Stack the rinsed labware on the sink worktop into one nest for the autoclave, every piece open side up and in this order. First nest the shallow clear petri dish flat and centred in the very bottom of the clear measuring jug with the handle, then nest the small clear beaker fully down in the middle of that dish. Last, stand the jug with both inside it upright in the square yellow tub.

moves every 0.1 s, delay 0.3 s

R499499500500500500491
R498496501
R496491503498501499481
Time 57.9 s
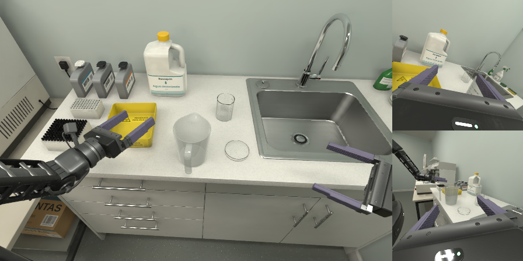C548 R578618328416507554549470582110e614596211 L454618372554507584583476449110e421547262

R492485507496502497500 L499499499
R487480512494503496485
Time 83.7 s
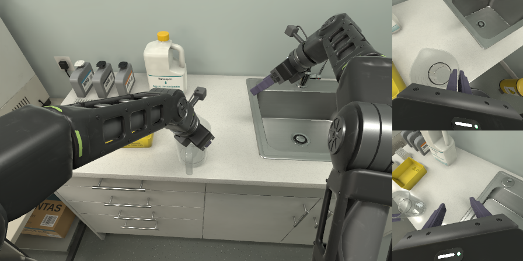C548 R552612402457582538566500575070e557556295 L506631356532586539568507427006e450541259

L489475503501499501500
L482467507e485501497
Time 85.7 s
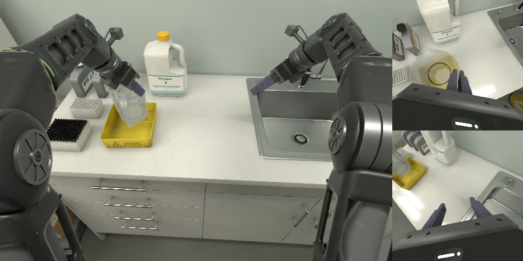C548 R552612402457582538566500575070e558556294 L453610392524586545582507443006e449545277

L497501500501500501500
L494504502e507502506
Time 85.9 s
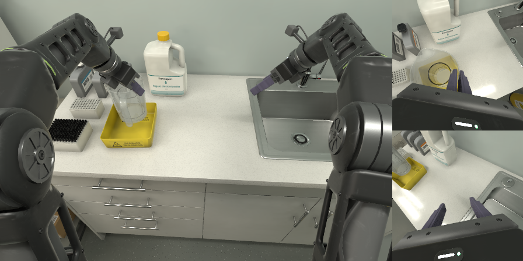C548 R552612402457582538566500575070e558556294 L453610392523586545582507443006e450545278

L493510503e510503510
L492515504e508504511
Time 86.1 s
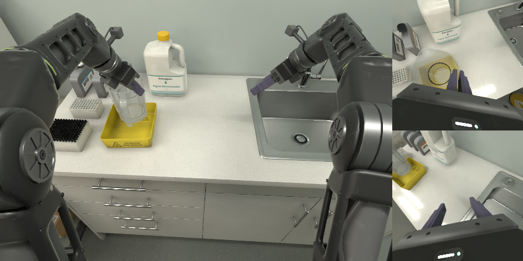C548 R552612402457582538566500575070e558556294 L452611392523586545582507443006e450545278

L493521504e510504512
L495524502e509504511
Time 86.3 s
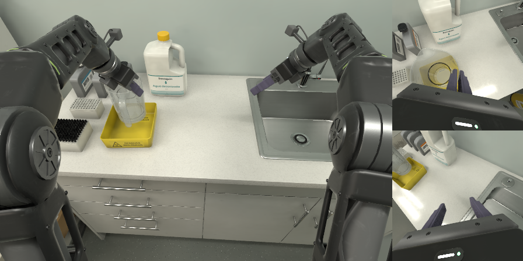C548 R552612402457582538566500575070e558556294 L451613393523586545582507443006e452545280

L497524500e506504509
L499521499e507504507
